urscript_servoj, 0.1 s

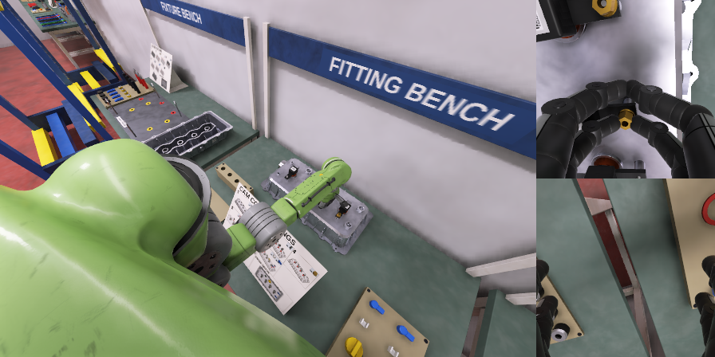R joints 78 -54 96 67 126 140 -16, 147 -494 167, 0 0 -100, 42 91 0, 126, tips 18 -74 147, 18 74 147, -18 74 147, -18 -74 147. L joints -13 -9 80 24 32 -104 28, 556 95 100, 14 -1 -99, -94 30 -13, 0, tips 19 6 146, 18 -5 146, -18 -12 146, -18 12 147. Torso joints 840. Base. Head 38 53. Camera 91 44 804, 47 37 -80, 61 -79 0
servoj([1.3527, -0.9504, 1.6803, 1.1751, 2.2004, 2.4437, -0.2853]) # right
rq_move(0) # right
set_thumb([0.018, -0.074, 0.147]) # right
set_index([0.018, 0.074, 0.147]) # right
set_middle([-0.018, 0.074, 0.147]) # right
set_ring([-0.018, -0.074, 0.147]) # right
servoj([-0.2200, -0.1586, 1.3883, 0.4143, 0.5572, -1.8215, 0.4830]) # left
rq_move(255) # left
set_thumb([0.019, 0.006, 0.146]) # left
set_index([0.018, -0.005, 0.146]) # left
set_middle([-0.018, -0.012, 0.146]) # left
set_ring([-0.018, 0.012, 0.147]) # left
set_torso([0.840])
set_base([0.000, 0.000, 0.0000])
set_head([0.6616, 0.9248])

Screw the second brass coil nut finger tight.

servoj([1.3539, -0.9515, 1.6806, 1.1762, 2.2009, 2.4435, -0.2862]) # right
servoj([-0.2117, -0.2051, 1.3759, 0.4987, 0.5749, -1.8538, -0.0055]) # left
set_thumb([0.019, -0.016, 0.132]) # left
set_index([0.018, 0.028, 0.123]) # left
set_middle([-0.018, 0.022, 0.125]) # left
set_ring([-0.018, -0.023, 0.124]) # left
set_base([0.000, 0.000, -0.0002])
set_head([0.6593, 0.9244])
